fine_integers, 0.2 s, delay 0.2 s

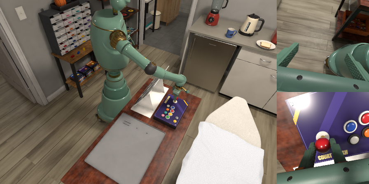R 512 -442 819, 0 -1 -100, -66 -75 1, 34. L 209 352 867, 49 -42 -77, -65 -76 0, 110. Base. Camera 7 -1426 1930, 12 70 -71, 99 -14 3
51169,-44185,81950,29281,-11065,60,3365,20865,35216,86745,25799,-9583,9379,11000,0,0,0

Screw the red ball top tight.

51190,-44185,81911,24949,-18943,123,0,20886,35218,86739,25800,-9582,9375,11000,12,17,2
